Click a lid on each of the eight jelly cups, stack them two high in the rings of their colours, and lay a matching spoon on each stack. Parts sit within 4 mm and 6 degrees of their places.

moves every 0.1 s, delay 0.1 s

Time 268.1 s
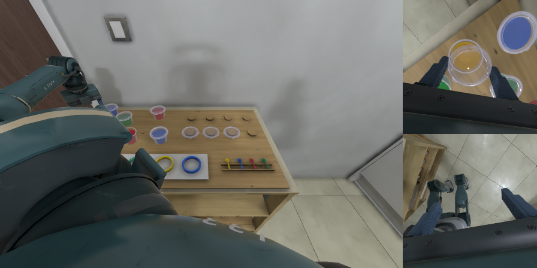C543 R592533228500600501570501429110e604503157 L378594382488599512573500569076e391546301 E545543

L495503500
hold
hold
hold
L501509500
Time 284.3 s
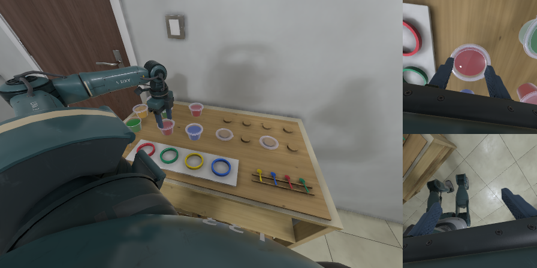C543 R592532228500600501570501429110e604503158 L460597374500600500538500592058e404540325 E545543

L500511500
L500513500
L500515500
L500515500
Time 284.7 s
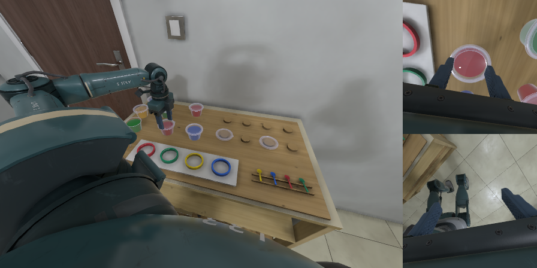C543 R592533228500600501570501429110e604503158 L461599375500600501538499593058e405540326 E545543

L500511500
L500504500
L500496500
L500488500
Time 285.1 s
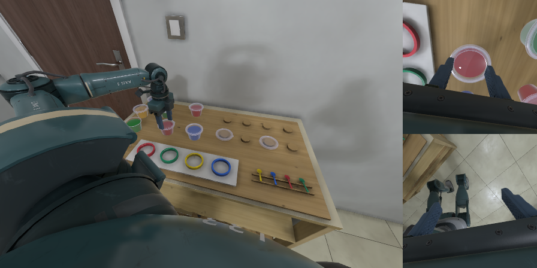C543 R592532228500600501570501429110e604503158 L461598374500600500538500592057e405540325 E545543

L500485500
hold
hold
L500500500
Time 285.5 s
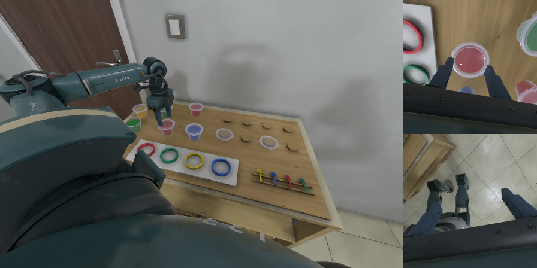C543 R592532228500600501570501429110e604503158 L460594374500600500538500592058e404540325 E545543

hold
L506500499500500500528
L516500499
L529500498
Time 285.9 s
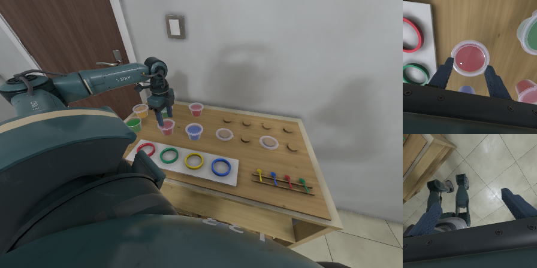C543 R592532228500600501570500429110e604503158 L464594374500600500538500592067e406539327 E545543

L541500496
L550500495
L556500495e536489528
L559501494e542487527
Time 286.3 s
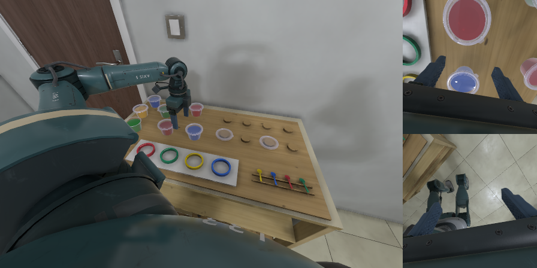C543 R592533228500600501570500429110e604503157 L484595372500600500538500592086e419537338 E545543

L560501493e545487525
L560500494
L560500494
L555505494
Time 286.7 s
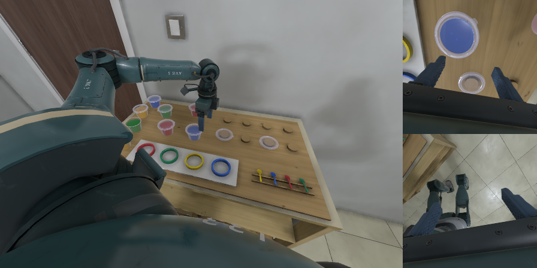C543 R592533228500600501570501429110e604503157 L511594370499600500538500593086e440532348 E545543

L548510495
L534515497
L517517498
L505514499
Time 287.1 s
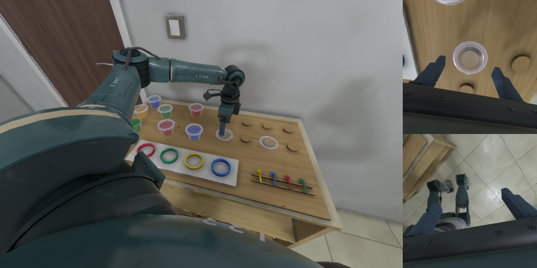C543 R592533228500600501570501429110e603503157 L526600368499600500538500593086e455533351 E545543

L500507500
hold
hold
hold
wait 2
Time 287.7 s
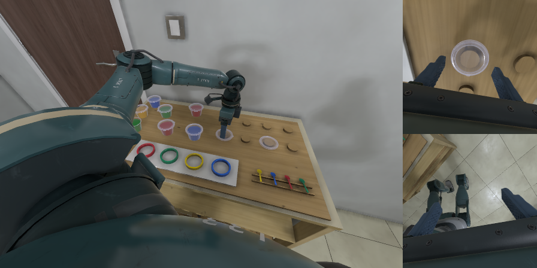C543 R592533228500600501570501429110e604503157 L526602368500600500538500593086e455534351 E545543

hold
L499500500
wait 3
L499508500
L499516500
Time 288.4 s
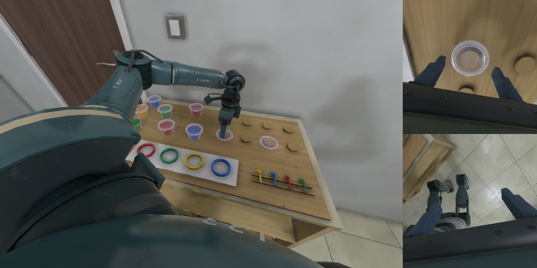C543 R592533228500600501570501429110e604503157 L526602368500600500538500593086e455534351 E545543

L499517500
L500512500
L499507500
hold
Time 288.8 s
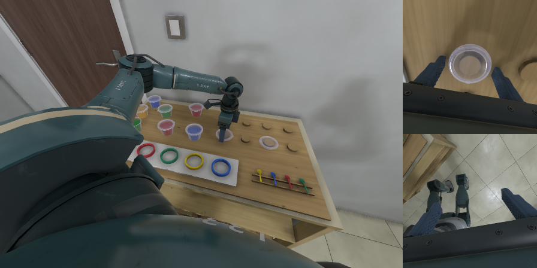C543 R592533228500600501570501429110e604503157 L525608368499600500538500593086e455537351 E545543

L500500500
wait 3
L500500500500500499497
L500500500500500499496
L500500500500500500500
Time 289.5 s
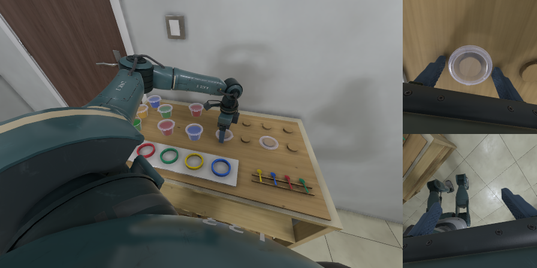C543 R592533228500600501570501429110e604503157 L525608368500600500538500593082e455537351 E545543

L500500500500500501497
hold
L500500500500500500497
hold
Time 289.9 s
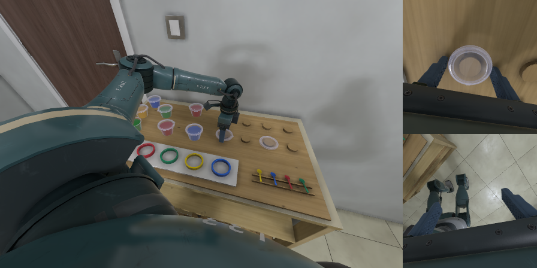C543 R592533228500600501570501429110e604503157 L525608368500600500538500593077e455537351 E545543

L500500500500500500497
L500494500
L499484500
L491474501
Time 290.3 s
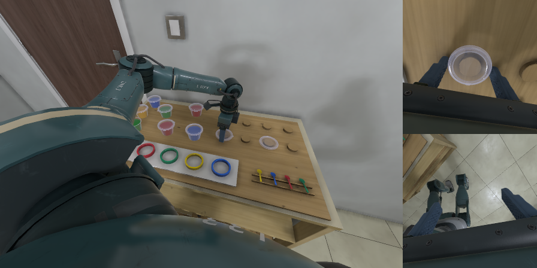C543 R592533228500600501570501429110e604503157 L525607368500600500538500593077e454535351 E545543

L476468503
L460472505
L447484506
L440494507
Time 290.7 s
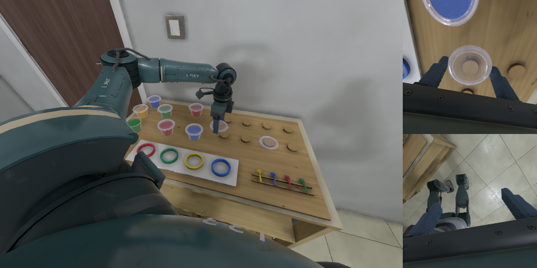C543 R592533228500600501570501429110e604503158 L512595369500600500538500592076e438533347 E545543

L438497507
L438498507
L438498507
L438498507
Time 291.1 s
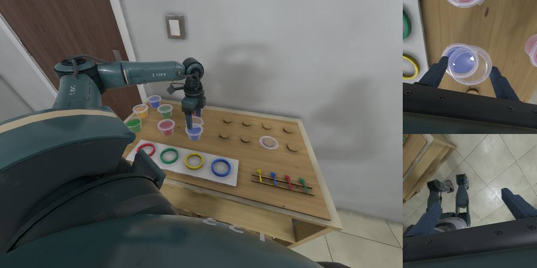C543 R592533228500600501570501429110e604503157 L485594372500600500538500592076e417537336 E545543

L438498507
L438498507
L437498507e473512468
L438498506e477514470
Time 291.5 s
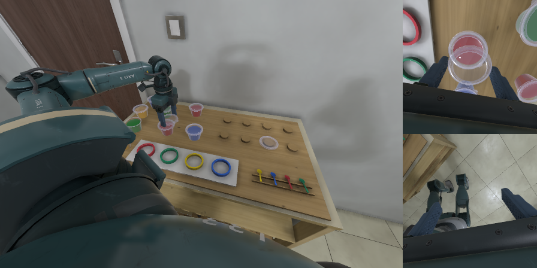C543 R592533228500600501570501429110e604503157 L458593375501600500538500592076e402541322 E545543

L439498506e481512472
L441499506
L447500506
L458502505
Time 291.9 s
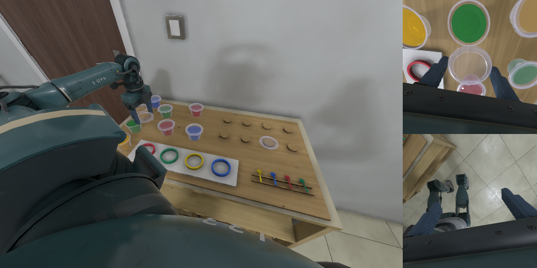C543 R592533228500600501570501429110e604503157 L432593378501600500538500592076e395545312 E545543

L472505503
L485506502
hold
hold
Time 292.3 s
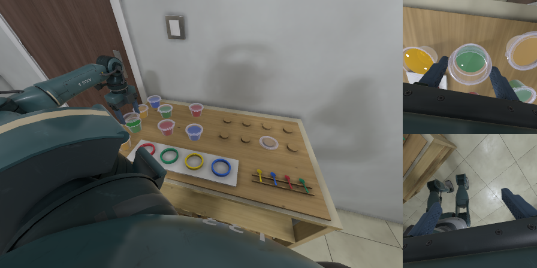C543 R592533228500600501570501429110e604503157 L421595379501600500538500592076e394545309 E545543

hold
hold
hold
L501500500
hold
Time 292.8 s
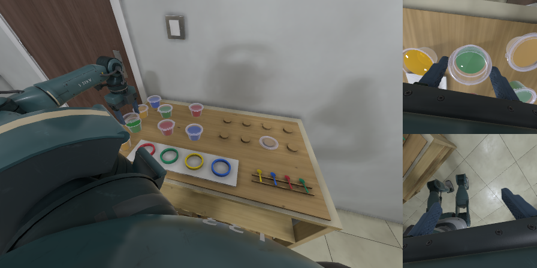C543 R592533228500600501570501429110e604503157 L421595379500600500538500592076e394545309 E545543

hold
hold
L502508501
L503515501
L501515500e500504499
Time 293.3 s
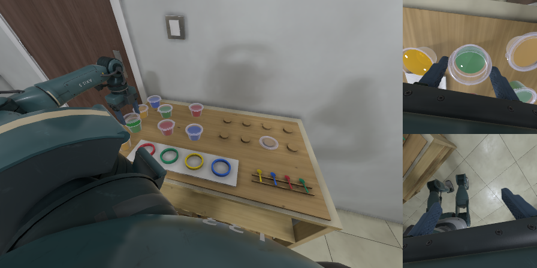C543 R592533228500600501570501429110e604503157 L422597379500600500538500592076e394545310 E545543

L500510500
L500505500
hold
hold
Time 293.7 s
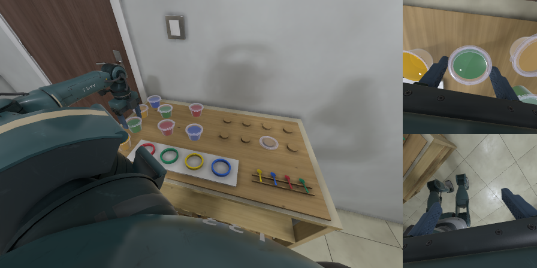C543 R592533228500600501570501429110e604503158 L422601379500600500538500592076e394546310 E545543

L500501500500500500507
hold
hold
hold
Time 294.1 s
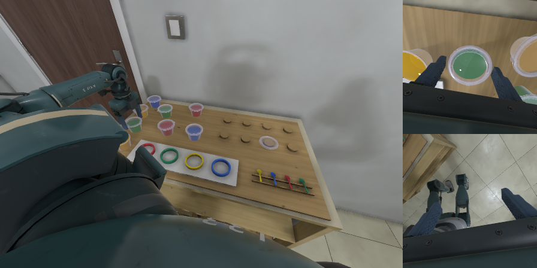C543 R592533228500600501570501429110e604503157 L422601379500600500538500592083e394546310 E545543

L500496500
L500491500
L500491500
L500495500
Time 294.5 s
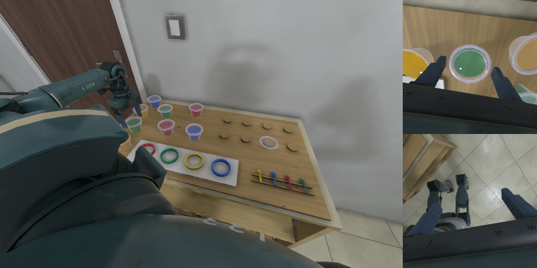C543 R592533228500600501570501429110e604503157 L422598379500600500538500592083e394545310 E545543

hold
hold
L500500500500500500474
hold
hold
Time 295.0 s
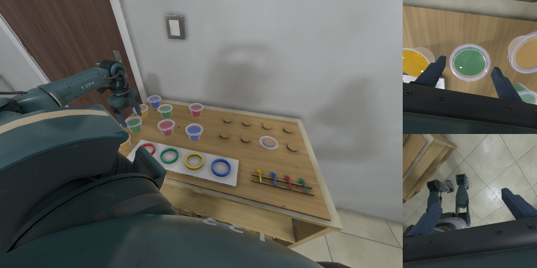C543 R592533228500600501570501429110e604503157 L422598379500600500538500592076e394545310 E545543

hold
hold
hold
L500501500
L500505500
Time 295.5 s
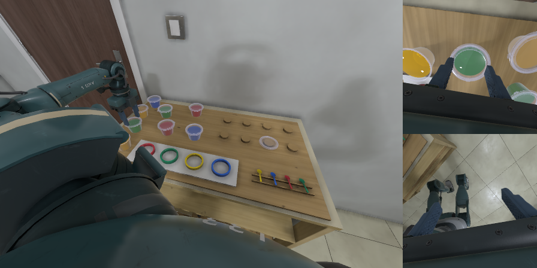C543 R592533228500600501570501429110e604503157 L422598379500600500538500592057e394545310 E545543

L500509499
L500511499
L500515499
hold
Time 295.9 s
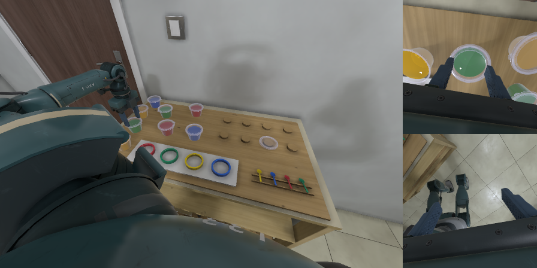C543 R592533228500600501570501429110e603503158 L422600380501600501538499592057e394545310 E545543

hold
L500508500
L500500500
L500492500
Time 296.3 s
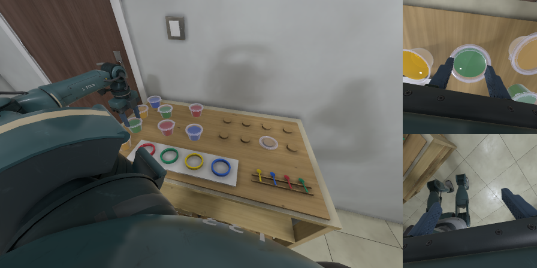C543 R592533228500600501570501429110e604503158 L422599379500600500538500593057e394545310 E545543

L501485499
L501487499e500503499
hold
hold
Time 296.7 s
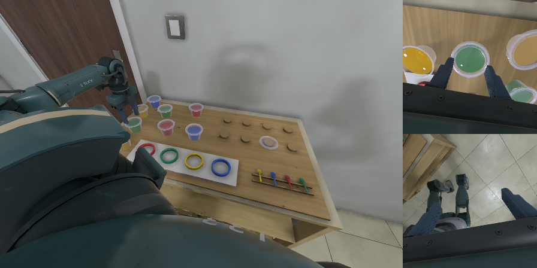C543 R592533228500600501570501429110e604503158 L423595379501600500538500592057e394546310 E545543

hold
L511500498500500501528
L523500496
L537500495501501500500
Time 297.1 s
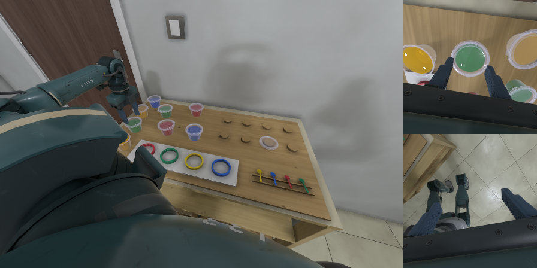C543 R592533228500600501570500429110e604503157 L426595378500600500538500592067e395545311 E545543

L548501493501502500500
L557500491501504501500
L561500490501505502500
L562500491502506502500
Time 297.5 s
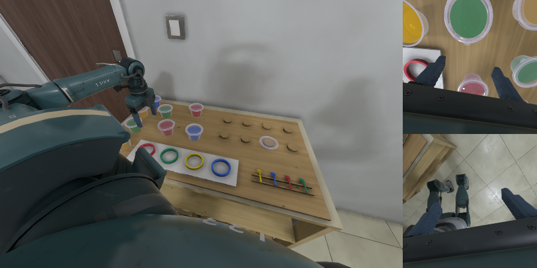C543 R592533228500600501570500429110e604503157 L448595375498600502542499591085e400542320 E545543

L561500491502507502500
L561500490502507502500
L562500490502507502500
L562500491502507502500e544488533
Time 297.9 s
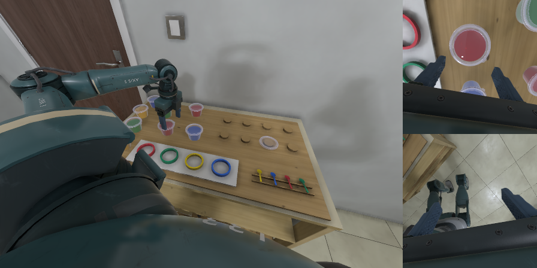C543 R592533228500600501570500429110e604503157 L474595371494600505551498586085e414537334 E545543

L562500491502507503500e548486531
L561500491502508503500
L561500491502508502500
L562500490502508502500
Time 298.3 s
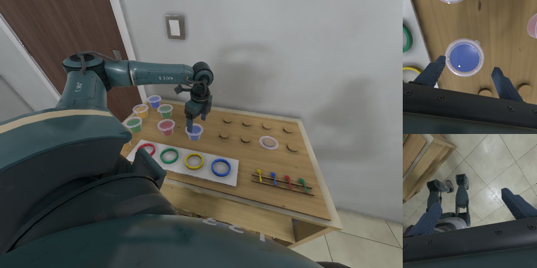C543 R592533228500600501570501429110e604503157 L501594367490599509560498580085e438532347 E545543

L561500490502507502500
L561500490502507502500e562492508
L562500490502508502500
L562499490502507503500
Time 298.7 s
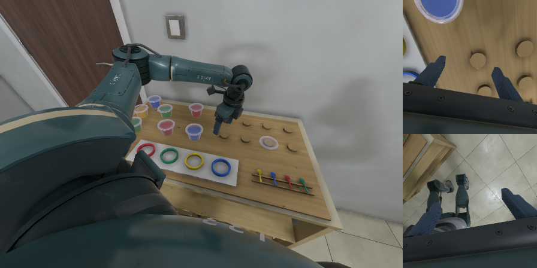C543 R592533228500600501570500429110e604503157 L528594363487598514569499573085e465529351 E545543

L561500490502507503500
L561501490502507502500
L560501490502506501500
L554506491502505501500
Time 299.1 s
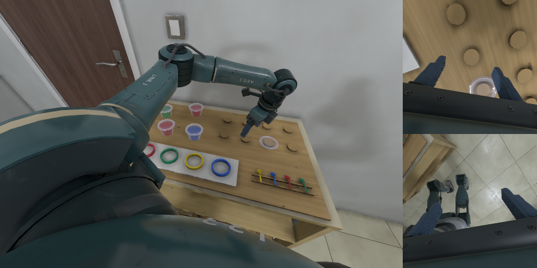C543 R592533228500600501570500429110e604503157 L555594359484597518576500565085e493531345 E545543

L545512493502504501500
L528517496501503500500
L512517499
L502511501
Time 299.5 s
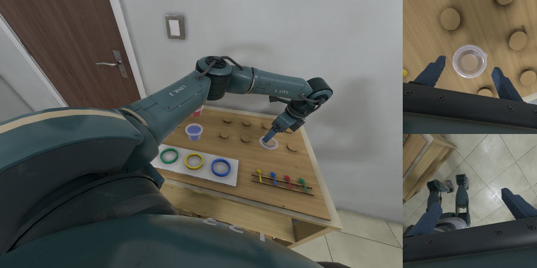C543 R592533228500600501570500429110e603503158 L572599356484597520579500561085e507536337 E545543

L500504501
hold
hold
hold
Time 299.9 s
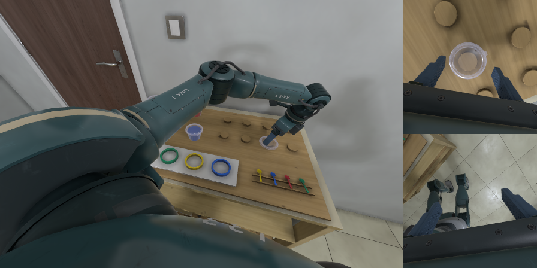C543 R592533228500600501570501429110e604503157 L572601356485597520579500561085e508536337 E545543

hold
hold
L499500500
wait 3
L498508500
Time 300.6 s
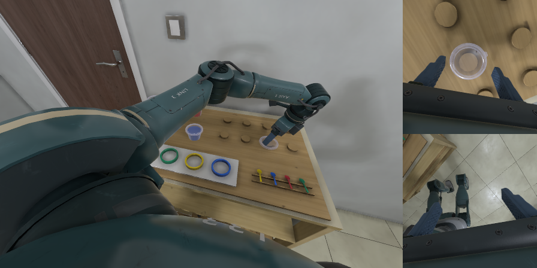C543 R592533228500600501570501429110e604503157 L572601356485597520579500561085e507536337 E545543

L497516500
L498518501
L500513501
L500507499
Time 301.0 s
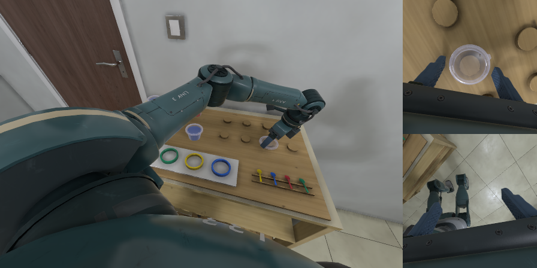C543 R592533228500600501570501429110e604503157 L571607357484597520579500561085e507539337 E545543

hold
hold
hold
L500500500500500500497
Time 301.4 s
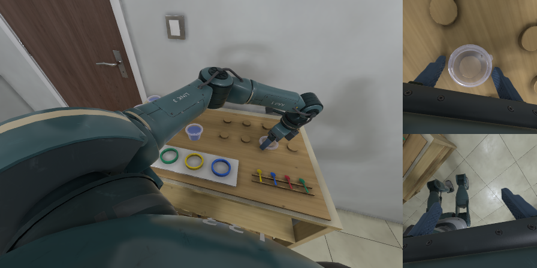C543 R592533228500600501570501429110e604503157 L571608356484597520579500561085e507540337 E545543

L500500500500500500496
L500500500500500500497
hold
L500500500500500500497
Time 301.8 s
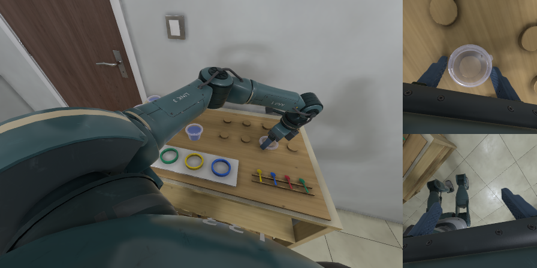C543 R592533228500600501570501429110e604503157 L571608356484597520579500561079e507540337 E545543

hold
L500500500500500500497
hold
L499494500
L498483501
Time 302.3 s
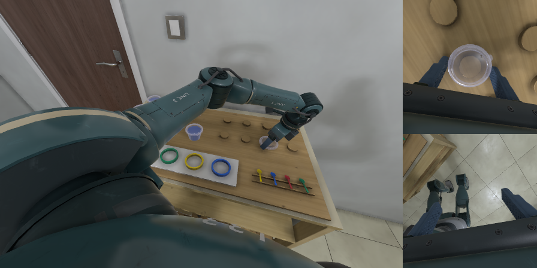C543 R592533228500600501570501429110e604503157 L571607356484597520579500561076e507539338 E545543

L487475501500498500500
L469474500500494500500
L453478500500490500500
L442488499500486501500
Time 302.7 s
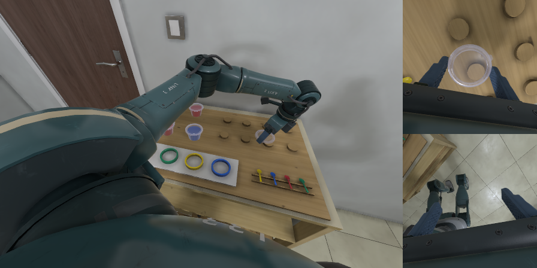C543 R592533228500600501570501429110e604503157 L559597356483597519574499568076e494532344 E545543

L436495499500483501500e444491518
L434498499500481501500e441494514
L434498498500479501500e441497509
L434498498500478501500e441498504
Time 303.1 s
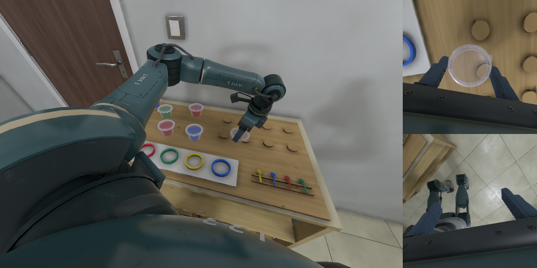C543 R592533228500600501570501429110e604503157 L531596355478597514553499585076e469530351 E545543

L435498499500478501500
L435498499500478501500
L434498498500477501500
L434498498500477501500
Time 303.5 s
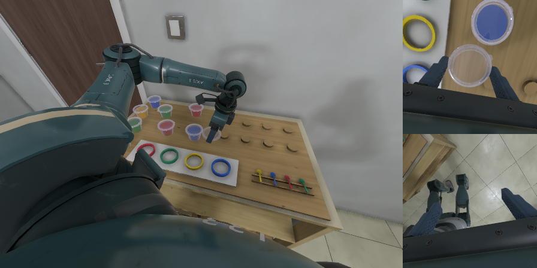C543 R592533228500600501570501429110e604503157 L503595354475597506522499598076e442531348 E545543

L434498498500477501500
L435498498500477501500
L435497499500477500500
L435497499500478500500
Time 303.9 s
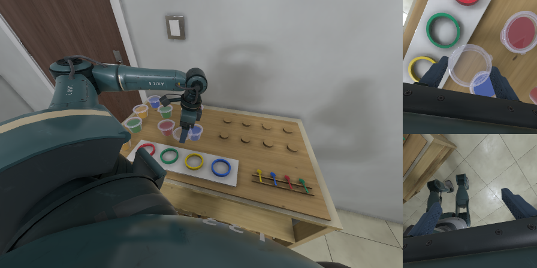C543 R592533228500600501570501429110e604503157 L474594353475597497488499599076e416537336 E545543

L435498498500478501500
L436498498500479501500e462520455
L436498497499480501500e466512454
L437498498499482501500e471498455
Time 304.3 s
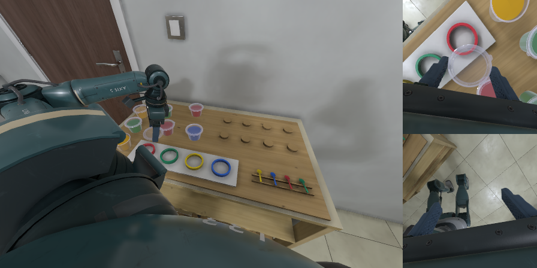C543 R592533228500600501570501429110e604503157 L447593352478597489457500590076e398544315 E545543

L438498498500484501500e477485459
Re500501499 L445499499500486501500e483478465
L456502499500491501500e491478476
L471505500500496501500e495481485
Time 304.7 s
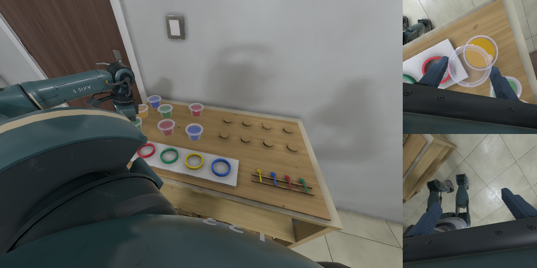C543 R592533228500600501570501429110e604503157 L423593351480597484439501580076e390536300 E545543

L484506500e498489493
Le499495497
hold
hold
